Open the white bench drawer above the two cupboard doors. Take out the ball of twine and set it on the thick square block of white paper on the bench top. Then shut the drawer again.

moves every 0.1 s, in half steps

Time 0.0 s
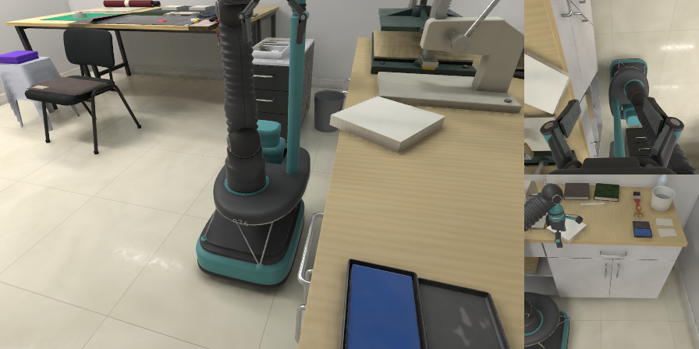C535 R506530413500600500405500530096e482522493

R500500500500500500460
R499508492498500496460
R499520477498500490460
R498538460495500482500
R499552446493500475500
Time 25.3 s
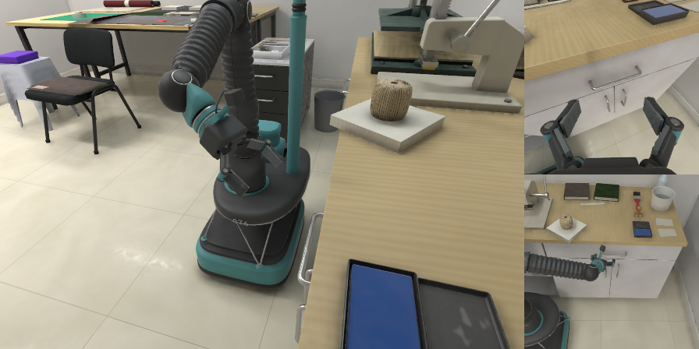C535 R500577361568553448439500421096e481523482

done
